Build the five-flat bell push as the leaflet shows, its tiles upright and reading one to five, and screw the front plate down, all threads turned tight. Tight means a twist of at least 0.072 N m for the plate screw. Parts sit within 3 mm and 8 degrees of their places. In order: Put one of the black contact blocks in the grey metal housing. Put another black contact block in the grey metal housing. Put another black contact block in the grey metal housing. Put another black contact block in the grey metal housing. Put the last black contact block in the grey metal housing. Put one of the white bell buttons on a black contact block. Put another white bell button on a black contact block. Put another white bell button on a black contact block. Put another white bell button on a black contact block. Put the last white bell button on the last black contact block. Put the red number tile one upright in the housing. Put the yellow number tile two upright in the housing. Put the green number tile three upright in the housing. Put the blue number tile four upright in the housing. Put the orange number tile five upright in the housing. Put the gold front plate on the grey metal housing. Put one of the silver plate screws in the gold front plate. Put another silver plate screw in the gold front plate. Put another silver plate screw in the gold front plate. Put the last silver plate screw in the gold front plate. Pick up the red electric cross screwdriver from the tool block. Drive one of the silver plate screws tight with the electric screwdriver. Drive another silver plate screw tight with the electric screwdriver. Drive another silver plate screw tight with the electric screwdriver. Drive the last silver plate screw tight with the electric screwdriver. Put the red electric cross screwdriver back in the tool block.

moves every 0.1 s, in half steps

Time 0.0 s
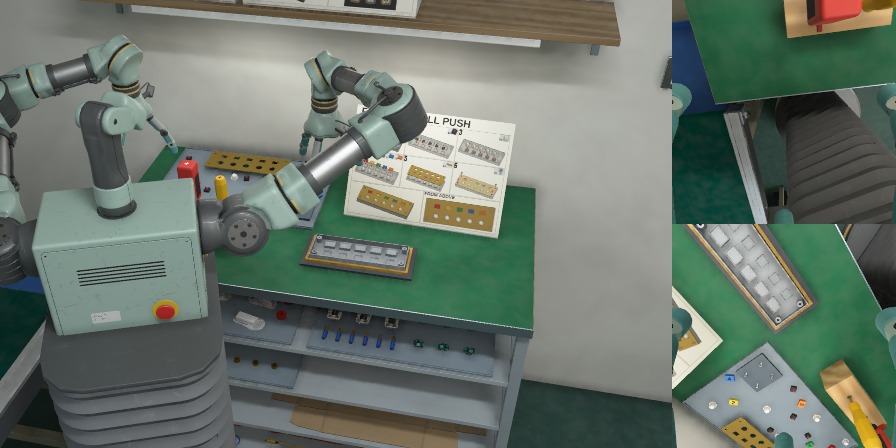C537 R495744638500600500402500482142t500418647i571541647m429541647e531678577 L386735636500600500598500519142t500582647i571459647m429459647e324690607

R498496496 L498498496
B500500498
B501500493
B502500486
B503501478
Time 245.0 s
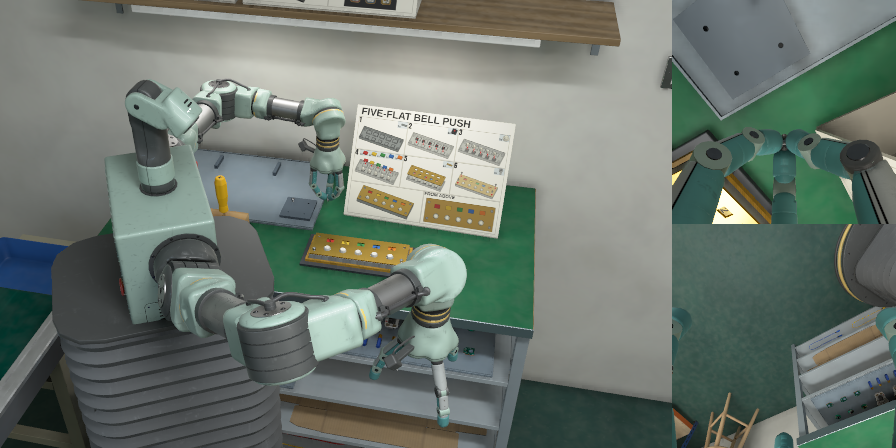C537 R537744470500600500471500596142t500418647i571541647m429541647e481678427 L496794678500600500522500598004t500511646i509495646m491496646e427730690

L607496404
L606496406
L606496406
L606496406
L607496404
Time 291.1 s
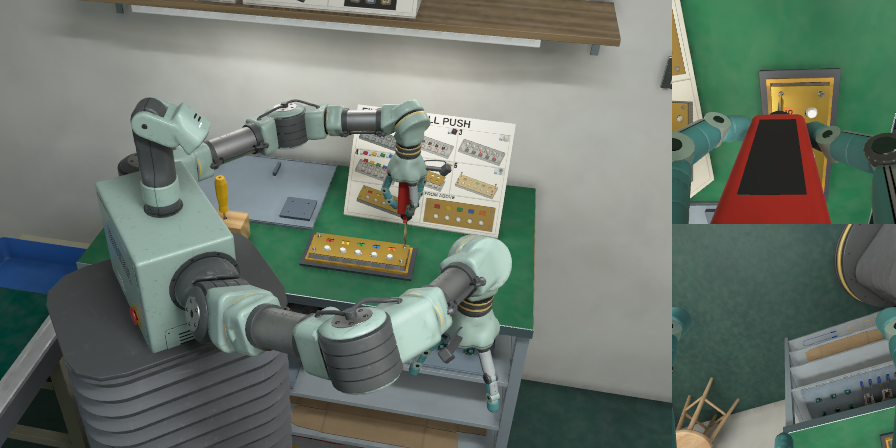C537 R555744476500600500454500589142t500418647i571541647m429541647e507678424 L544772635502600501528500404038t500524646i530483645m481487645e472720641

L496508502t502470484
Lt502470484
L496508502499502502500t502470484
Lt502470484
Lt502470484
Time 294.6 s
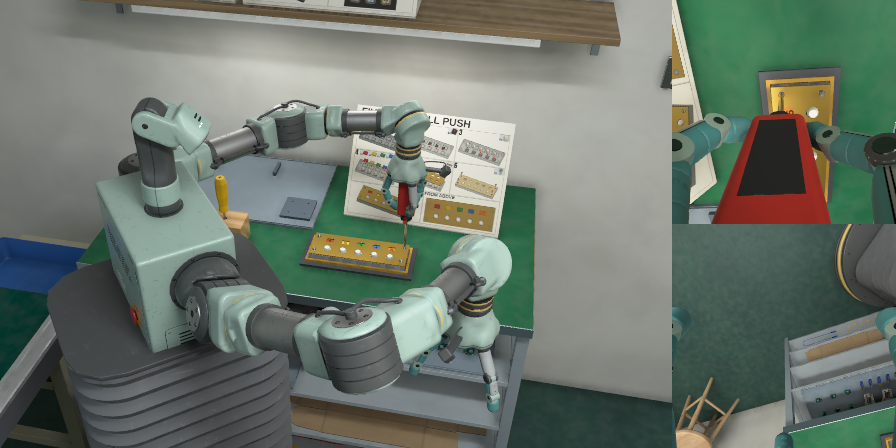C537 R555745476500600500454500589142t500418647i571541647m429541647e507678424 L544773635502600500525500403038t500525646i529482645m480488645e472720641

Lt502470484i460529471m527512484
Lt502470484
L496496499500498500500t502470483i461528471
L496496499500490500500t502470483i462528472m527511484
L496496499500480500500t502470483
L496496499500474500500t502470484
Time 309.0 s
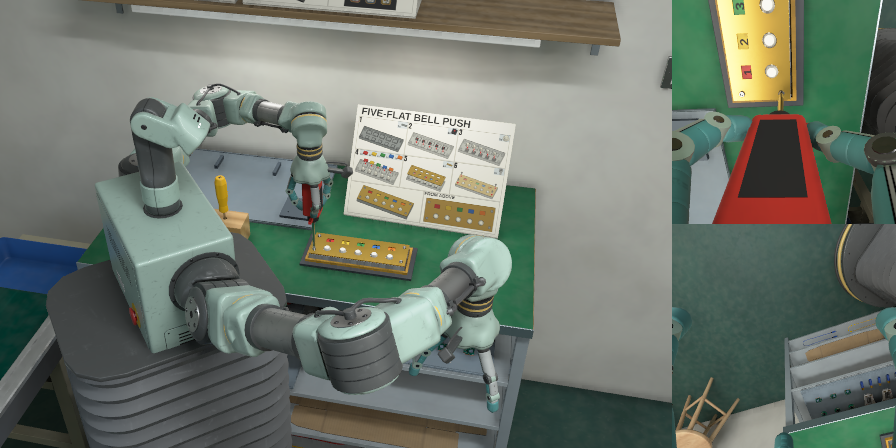C537 R554744476500600500454500589142t500418647i571541647m429541647e507678424 L486772633500600501526500404038t500525646i530483645m481487645e427723669

Lt502471484
Lt502471484
L496506499500502500500t502471484
Lt502471484
Lt502471484
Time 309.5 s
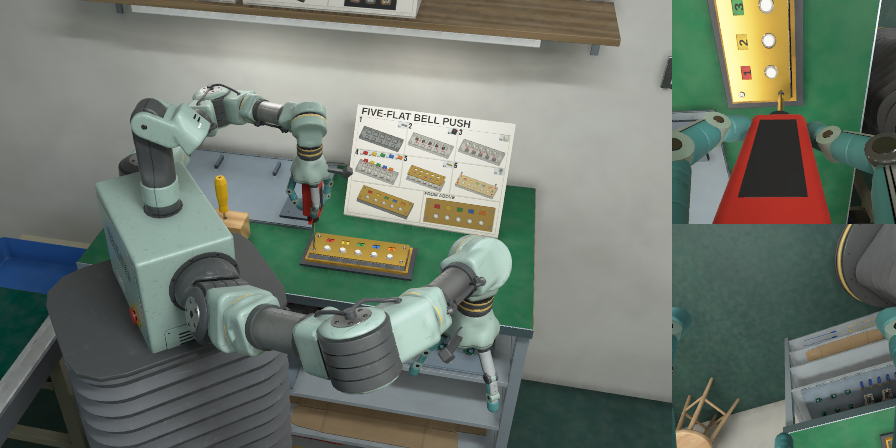C537 R555744476500600500454500589142t500418647i571541647m429541647e507678424 L486772633500600500526500403038t500525646i530483645m481487645e427723669

L496506502t502471484
Lt502471484
Lt502471484
Lt502471484
Lt502471484
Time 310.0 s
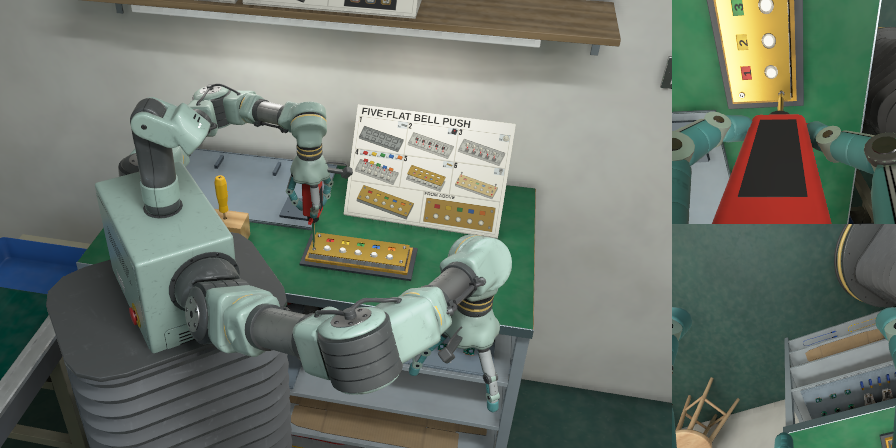C537 R555744476500600500454500589142t500418647i571541647m429541647e507678424 L486772633501600500525500403038t500525646i530483645m481487645e427723669

Lt502471484
Lt502471484
Lt502471484
Lt502471484
Lt502471484
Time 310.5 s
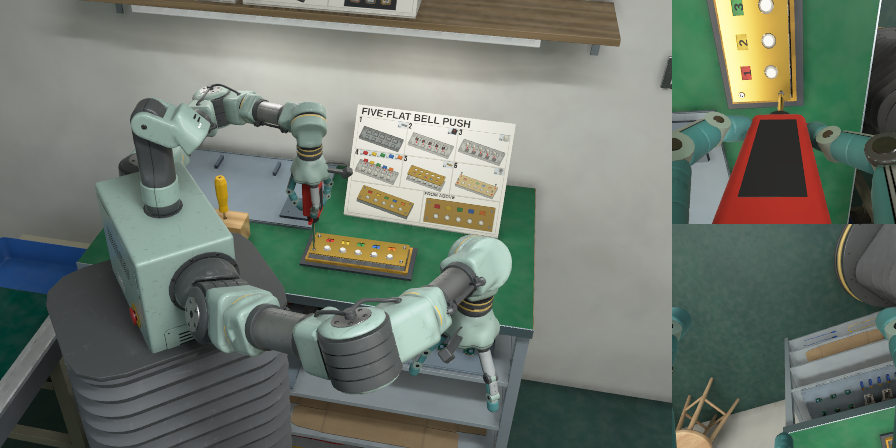C537 R555744476500600500454500589142t500418647i571541647m429541647e507678424 L486772633501600500525500403038t500525646i530483645m481487645e427723669

L496504499502502501500t502471484
Lt502471484
Lt502471484m526513485
L496502502t502471484
Lt502471484
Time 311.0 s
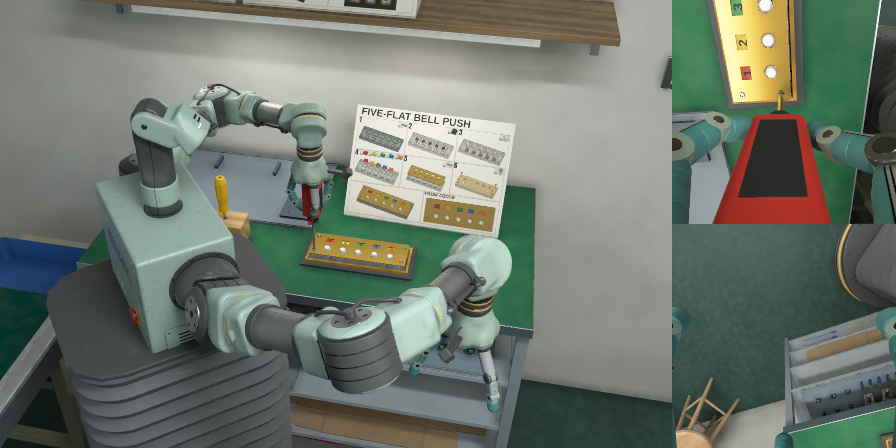C537 R555744476500600500454500589142t500418647i571541647m429541647e507678424 L486772633500600501524501403038t500525646i530483645m481487645e427723669

Lt502471484
L496504502500502500500t502471484
Lt502471484
Lt502471484
L497502500t502471484
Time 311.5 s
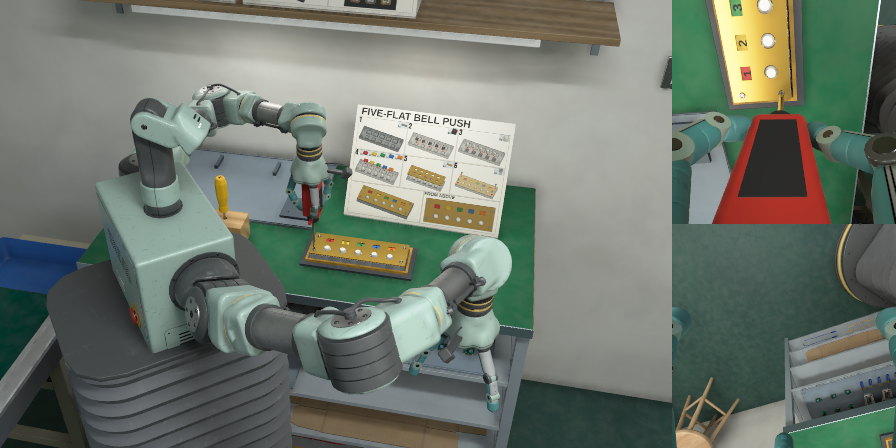C537 R554744476500600500454500589142t500418647i571541647m429541647e507678424 L486772633501600501524501403038t500525646i530483645m481487645e427723669

Lt502471484
L497504500t502471484
L497504500500502500500t502471484
Lt502471484
Lt502471484
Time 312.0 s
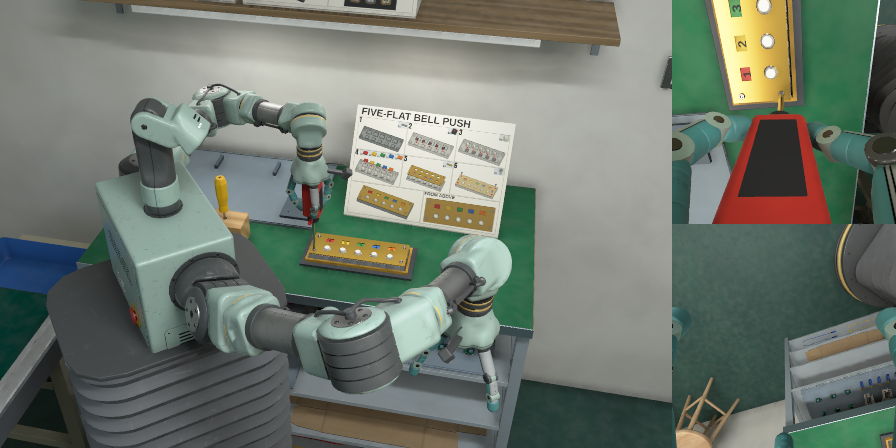C537 R555744476500600500454500589142t500418647i571541647m429541647e507678424 L486772633501600501523500403038t500525646i530483645m481487645e427723669

L496502502t502471484
Lt502471484
L496502502500502503500t502471484
L497504500t502471484
Lt502471484
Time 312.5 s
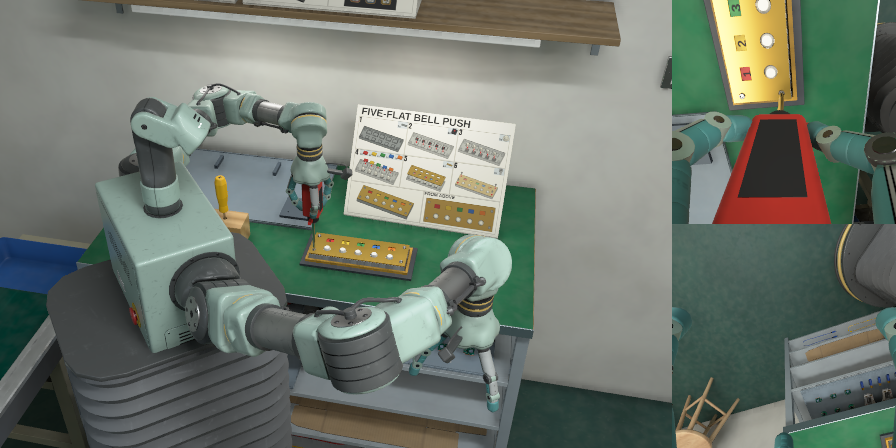C537 R555744476500600500454500589142t500418647i571541647m429541647e507678424 L486772633500600501522501402038t500525646i530483645m481487645e427723669

L496502499500502500500t502471484
Lt502471484
Lt502471484
Lt502471484
L497504500t502471484
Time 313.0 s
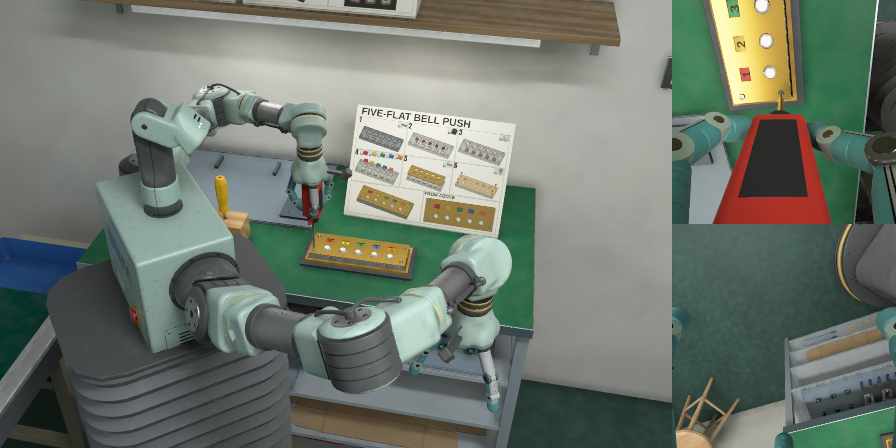C537 R555744476500600500454500589142t500418647i571541647m429541647e507678424 L486772633500600501521501402038t500525646i530483645m481487645e427723669

Lt502471484
L497502500500502500500t502471484
Lt502471484
L494502501t502471484
L497496500500500500500t502470484
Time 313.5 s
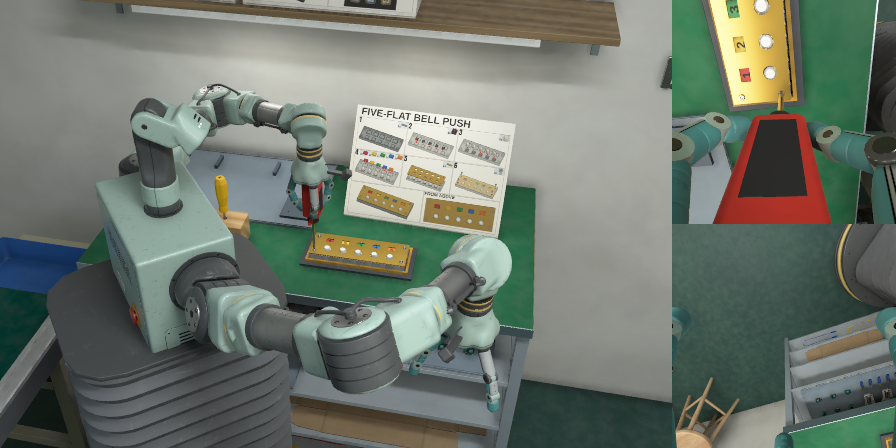C537 R555744476500600500454500589142t500418647i571541647m429541647e507678424 L486773633501600501521500402038t500525646i529483645m481488645e427723669

Lt502470484
Lt502471484
Lt502471484
Lt502471484
Lt502470484
L497498500t502470484m526512485
L497500500t502471484
L497502500t502471484
L497502500500502500500t502471484
Lt502471484
Lt502471484
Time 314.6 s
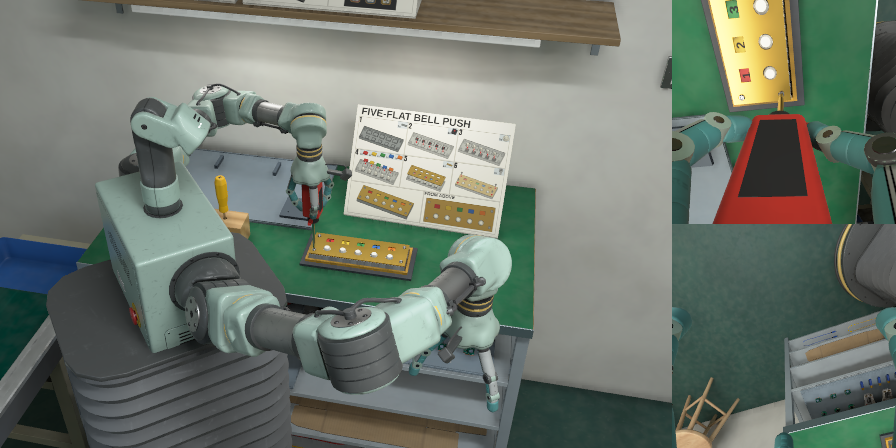C537 R554744476500600500454500589142t500418647i571541647m429541647e507678424 L486773633501600500520500402038t500525646i529483645m481488645e427723669

L497504500t502470484
L497504500500502500500t502471484
L497502500t502471484i463529473
Lt502470484m526511485
L497496500500500500500t502470483
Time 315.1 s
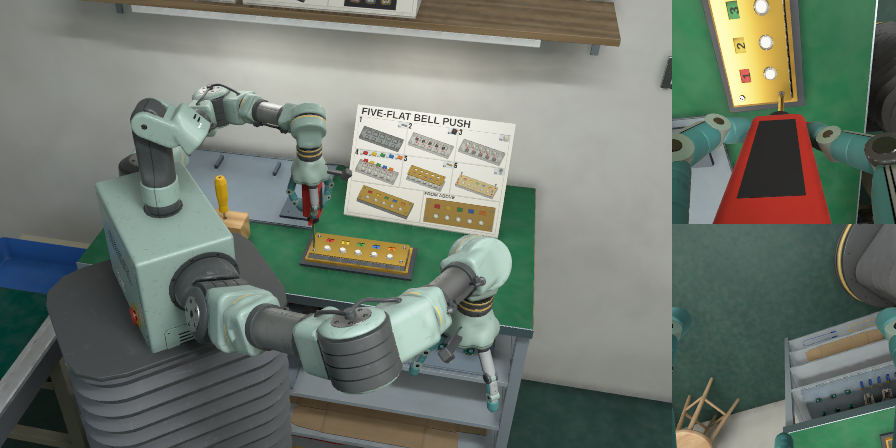C537 R555744476500600500454500589142t500418647i571541647m429541647e507678424 L486773633501600500520500402038t500525646i528482645m480489645e427723669

Lt502470483
Lt502470483i464531473m527509485
Lt502469483i465532472
Lt502469483m528508485
Lt502470483i465532473
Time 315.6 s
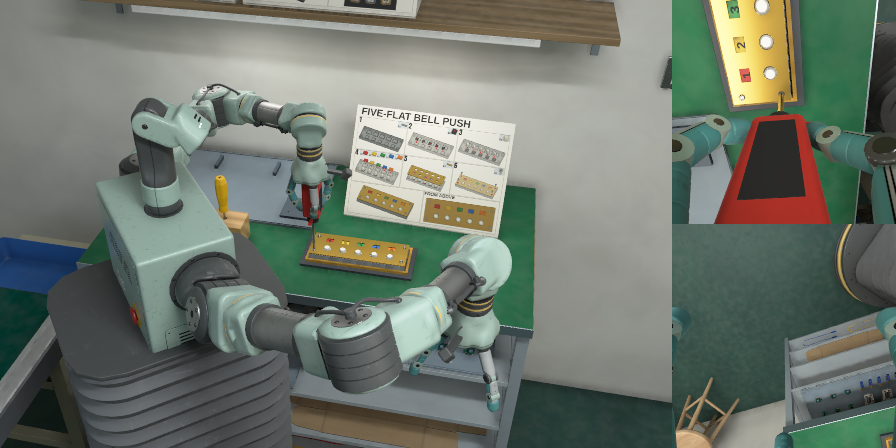C537 R555744476500600500454500589142t500418647i571541647m429541647e507678424 L486773633501600500521500402038t500525646i528482645m479488645e427723669

Lt502470483
Lt502470483
L498498499500494500500t502470483
L498498499500480500500t502469483m528508485
L498496499500468500500t502470483
L500496500500458500500t502471484m527509485
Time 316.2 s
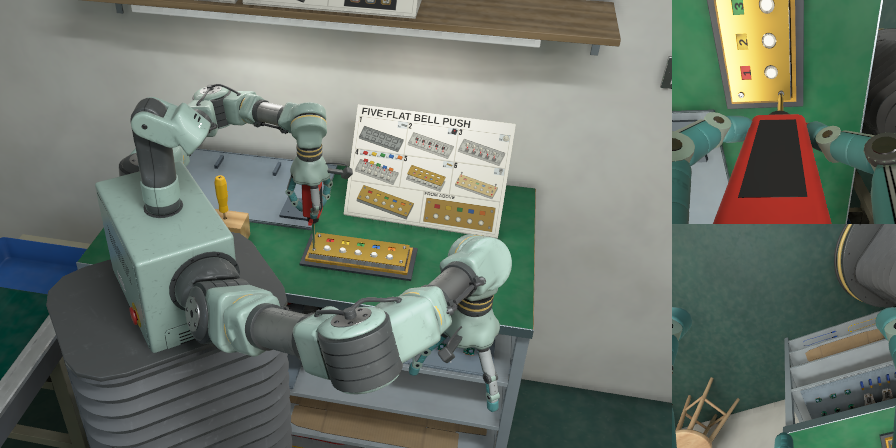C537 R554744476500600500454500589142t500418647i571541647m429541647e507678424 L486773633501600500529500404039t500525646i530483645m481486645e427724669

L500498500500462500500t502471484
L498498499500474500500t502471484m524511485
L497496500t502471484
Lt502471484i461528472m523512486
Lt502471484
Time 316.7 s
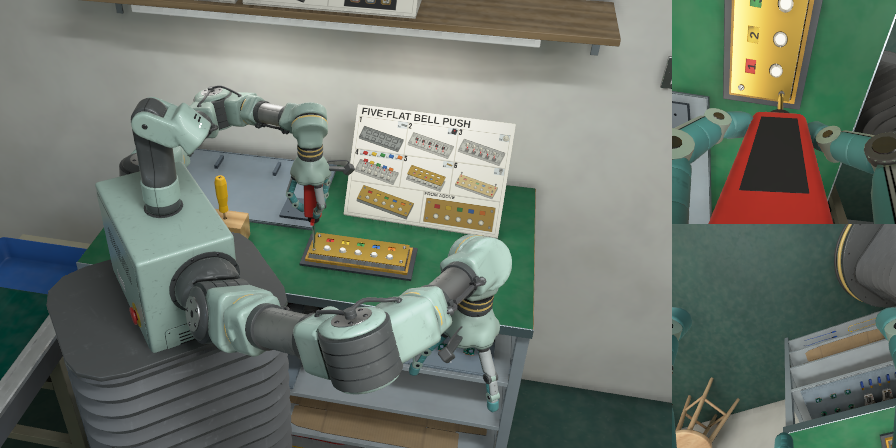C537 R555744476500600500454500589142t500418647i571541647m429541647e507678424 L487773633500600500545500411039t500525646i532485645m483486645e427725669

Lt502471484m523513486
L497496500501500498500t502471484i460527472
L497494500t502471484
L497492500t502471484m523513486
L497486500t502471484
L497476500t502471484
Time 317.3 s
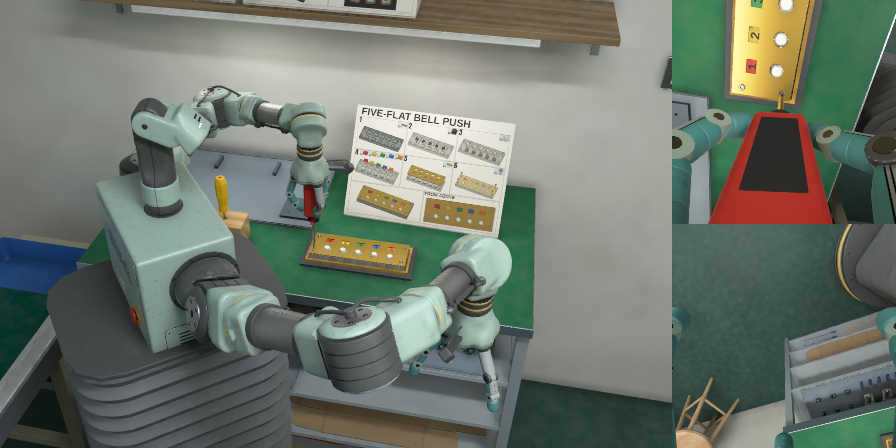C537 R555744476500600500454500589142t500418647i571541647m429541647e507678424 L487772633501600500545500411039t500525646i532485645m483486645e427724669

L496456499t502471484i460527472m523514485
L493436503500504500500t502471484
L476422520t502471484i460526472
L453418543500506500500t502471484
L427438569t502471484
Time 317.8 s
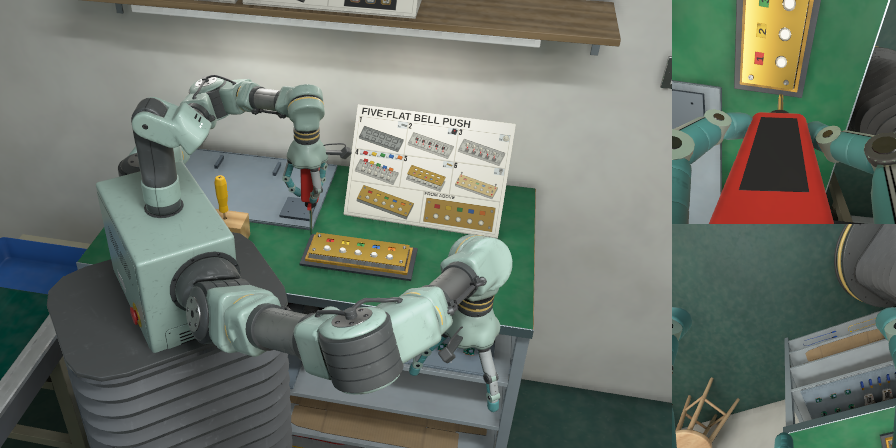C537 R555745476500600500454500589142t500418647i571541647m429541647e507678424 L484761636501600500543500410038t500525646i531484645m482487645e424717670

L411462584500506500500t502471484
L402484595t502471484m523514485
L400494596500506500500t502471484i460526472
L399498598t502471484m523515485
L400498596502506501500t502471484
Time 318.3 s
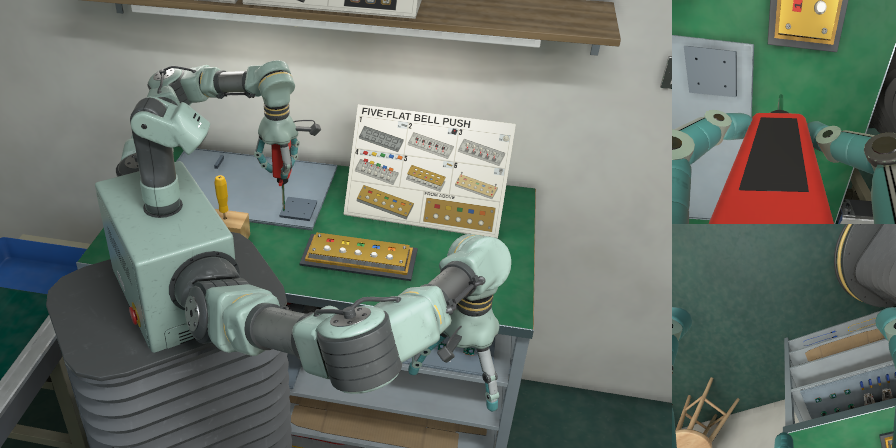C537 R554744476500600500454500589142t500418647i571541647m429541647e507678424 L465757654501600500540500408038t500525646i531484645m482487645e399714673

L397498594502506501500t502470484
L392498588t502470484i460526472
L385498576500506500500t502471484
L377498563t502471484
L371498537500506500500t502470484i459526472
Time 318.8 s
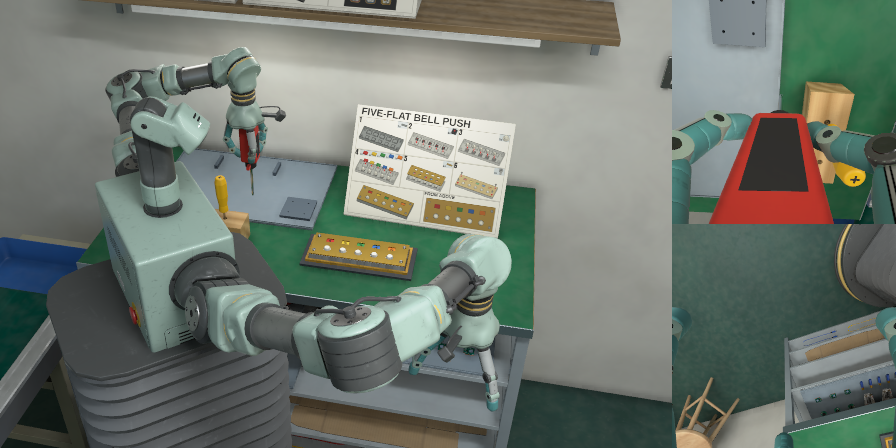C537 R554744476500600500454500589142t500418647i571541647m429541647e507678424 L443757672501600500536500407038t500525646i531484645m482487645e375716668

L367498512t502470483
L371498478502506501500t502470483
L379496449t502470483i459526471
L395496431502506501500t502470483
L411498425t502470483
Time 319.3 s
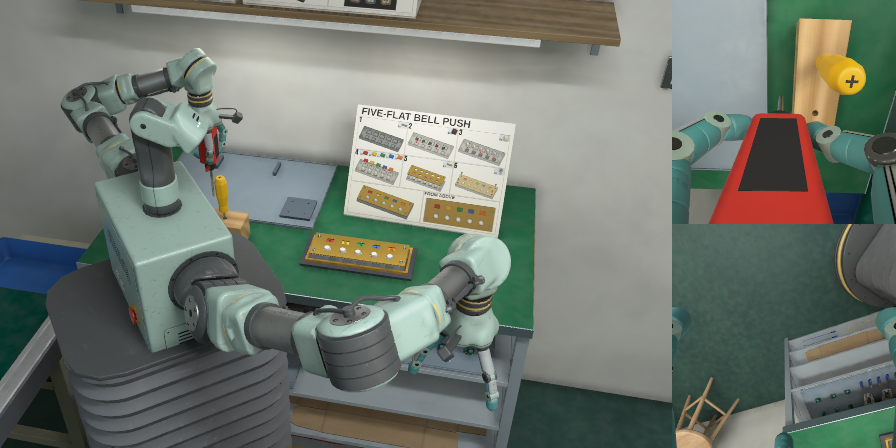C537 R554744476500600500454500589142t500418647i571541647m429541647e507678424 L418757668501600501533500406038t500525646i530484645m482487645e351719657

L431498434500506500500t502470483
L449498447t502470483
L468496465499504502500t502470483
Lt502470483m524515485
L493496493t502470483
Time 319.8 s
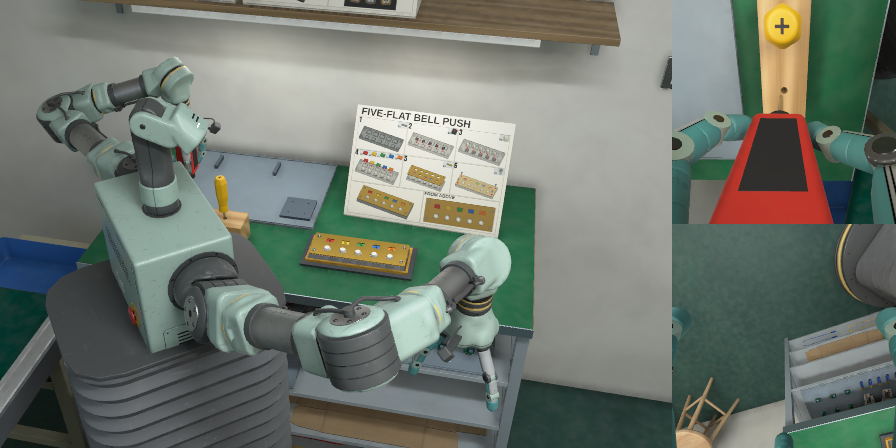C537 R554744476500600500454500589142t500418647i571541647m429541647e507678424 L408758658501600501530501405038t500525646i530483645m482487645e342720649

Lt502470483
Lt502470483
Lt502470483
Lt502470483
Lt502470483
L500496497t502470483
Lt502470483
Lt502470483
Lt502470483m523515485
Lt502470483
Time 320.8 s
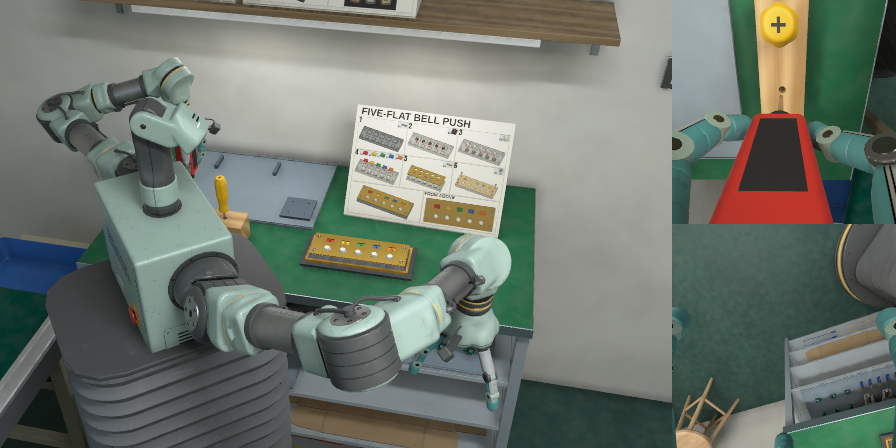C537 R554744476500600500454500589142t500418647i571541647m429541647e507678424 L408758658500600500530500405038t500525646i530483645m481487645e341720649

Lt502470483i459526470
Lt502470483
L497498498500500497500t502470483
L495506497499498494500t502470483i460527471e491518491
L495514497t502470483
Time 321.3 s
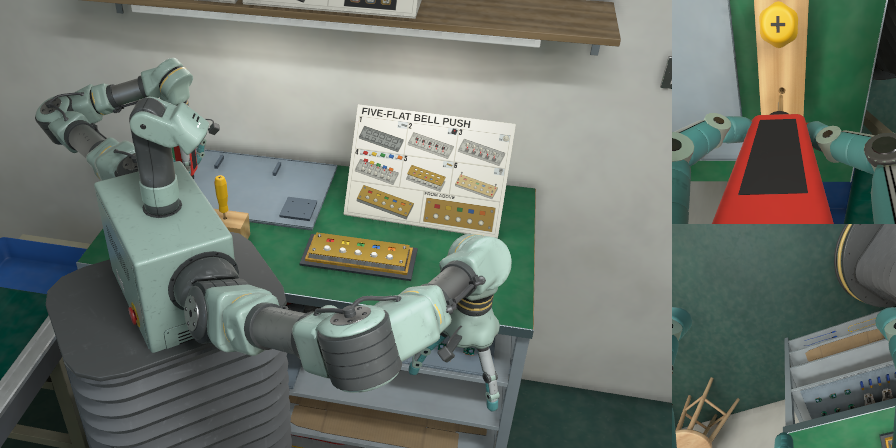C537 R554744476500600500454500589142t500418647i571541647m429541647e507678424 L408759658502600500530500405038t500525646i529483645m480488645e341721649

L495520497t502470483m525514485
L497522498t502470483
L498520499t502470483i460528471
L500518497t502470483
L500520497501500498500t502470483
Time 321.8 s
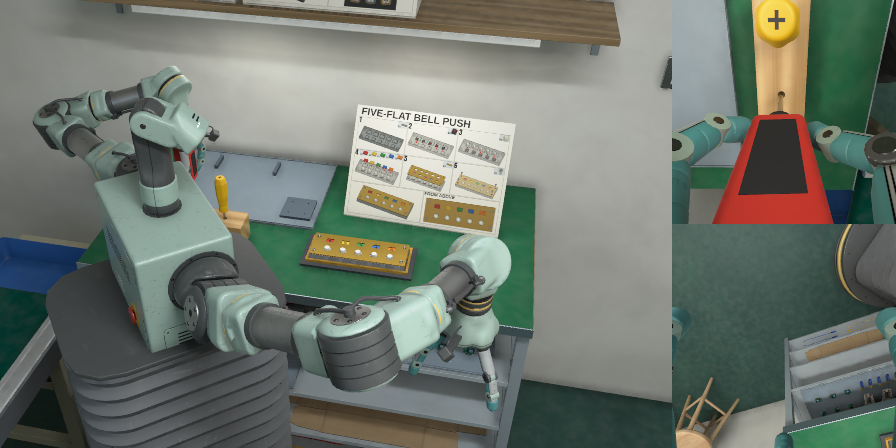C537 R554744476500600500454500589142t500418647i571541647m429541647e507678424 L408764658503600500531499405038t500525646i529483645m480488645e339724647

L500526497t502470483i461528471
L498536499t502470483
L498544499t502470483
L498548499t502470484e493516493
L498546499t502470484i461528472e495516494
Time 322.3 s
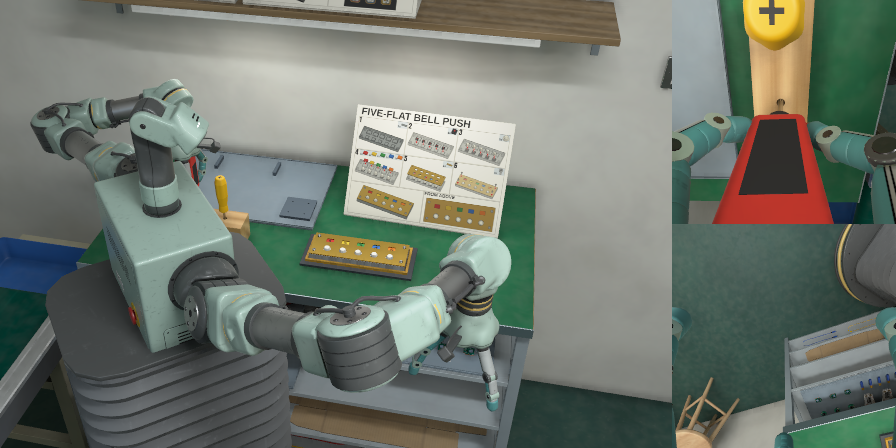C537 R554744476500600500454500589142t500418647i571541647m429541647e507678424 L408772658503600500531499405038t500525646i529483645m481488645e338725646

L498538499t502470484e496516495
L500530497t502470483
L500520497t502470483i461528471
L498512499t502470483
L498504499t502470484m525513486
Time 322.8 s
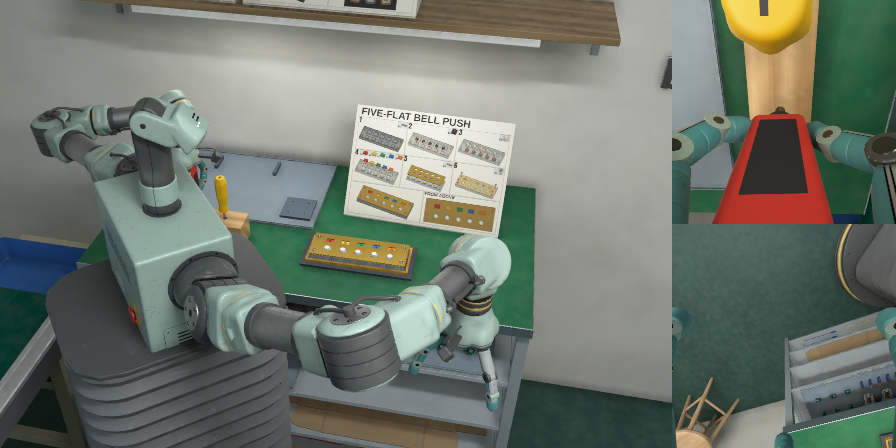C537 R554744476500600500454500589142t500418647i571541647m429541647e507678424 L408778658503600500531499405038t500525646i529483645m481488645e337728645

L498500499t502470484
Lt502470484i461528472
Lt502470484
Lt502470484
L498498499t501475487i466522479m520511489
Lt501490496i486510495m508504497
Lt500501500i500500501m499500500
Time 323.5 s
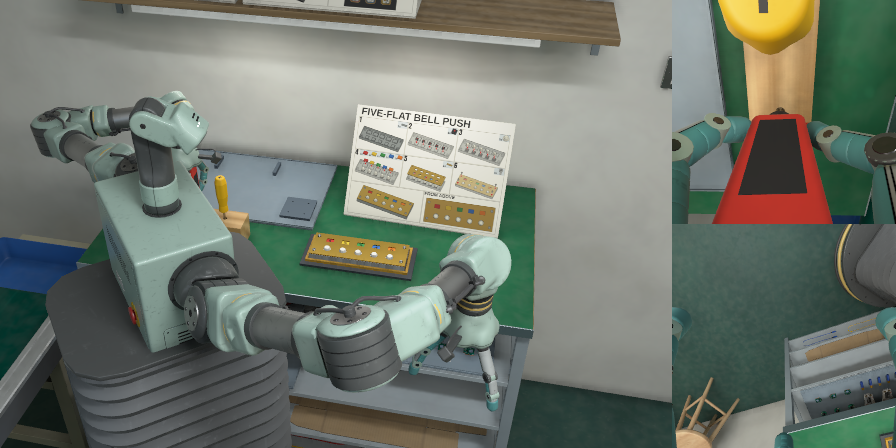C537 R554744476500600500454500589142t500418647i571541647m429541647e507678424 L408779658503600500531499405040t500525646i530482645m480487646e337728645

Lt500502500i502500500m499499500
Lt500503500i502499500m498498500
Lt500503500i503499500m497498500
Lt500514500i510495500m487493500
Lm487493500
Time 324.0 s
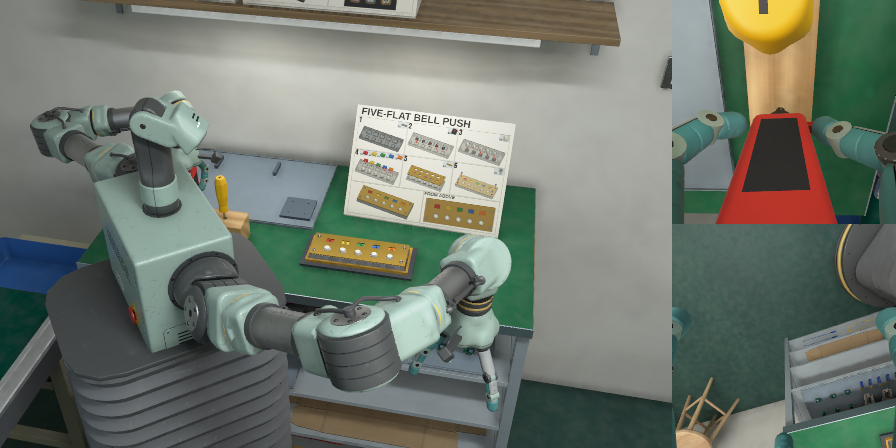C537 R554744476500600500454500589142t500418647i571541647m429541647e507678424 L408779658503600500531499405059t500536646i537479646m472483646e337728645

Lt500509500i505497500m490495500
Li500500501
L498496499t500504501i500500501m494497501
L498484499t500507501i502499501m493496501
L498470499t500506500i502499500
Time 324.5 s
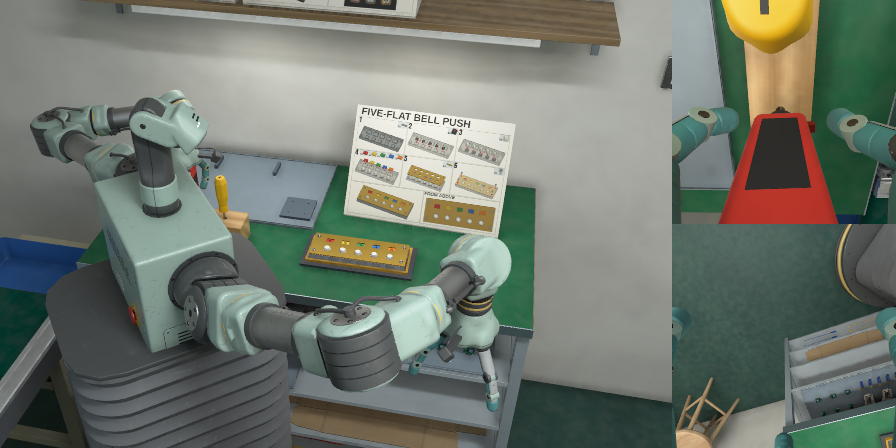C537 R554744476500600500454500589142t500418647i571541647m429541647e508678424 L408778658503600500531499405077t500546647i541476647m460477647e337728645

L498446499
L498426499499500502500
L498406499e519478521
L498394499
L500394497500500503500
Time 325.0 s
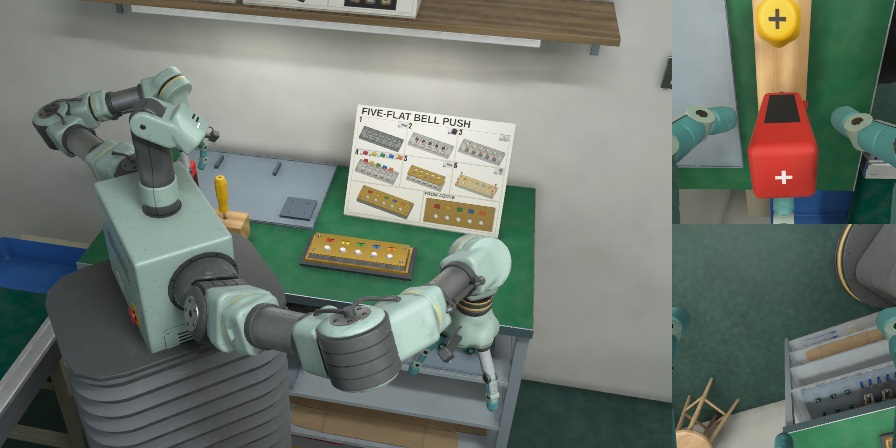C537 R554744476500600500454500589142t500418647i571541647m429541647e507678424 L408761658503600500531499405080t500548647i542476647m459476647e339724647

L500402497499500504500
L500420497
Re503500502 L500438497e517462514
L498462499
L498480499
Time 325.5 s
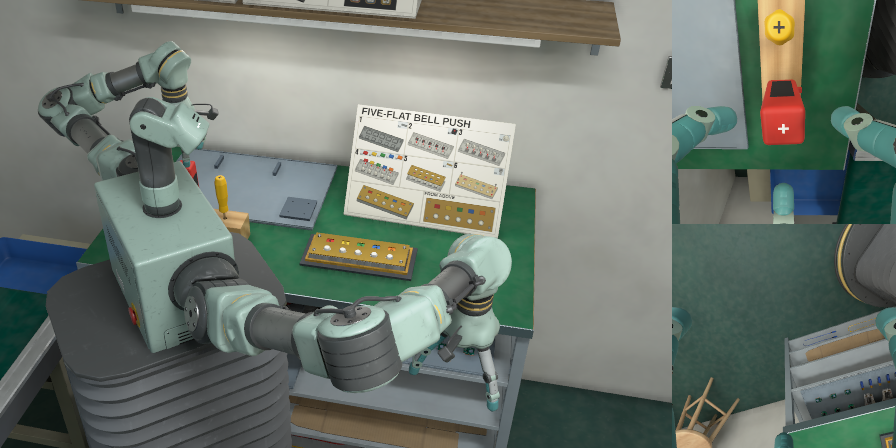C537 R554744476500600500454500589142t500418647i571541647m429541647e507678424 L408748658501600500531500405080t500548647i542476647m459476647e343717651

hold
hold
hold
hold
hold
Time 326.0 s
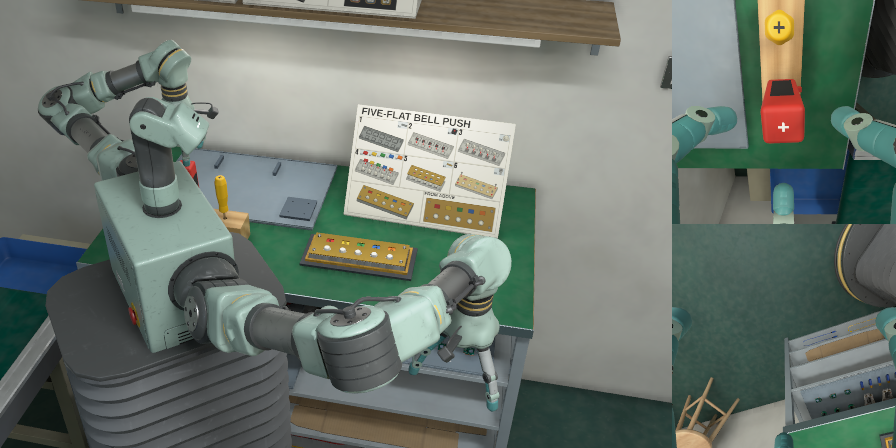C537 R554744476500600500454500589142t500418647i571541647m429541647e508678424 L408747658501600500531500405080t500548647i542476647m459476647e343716651

hold
hold
hold
hold
hold
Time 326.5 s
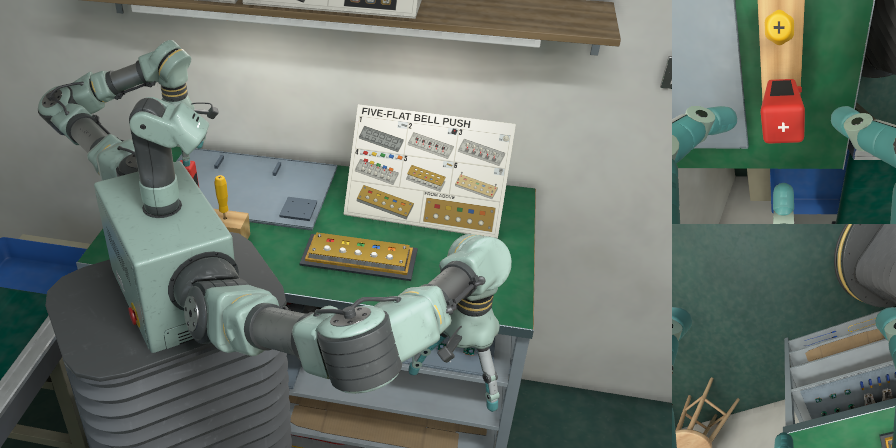C537 R554744476500600500454500589142t500418647i571541647m429541647e508678424 L408747658501600500531500405080t500548647i542476647m459476647e343716651

done
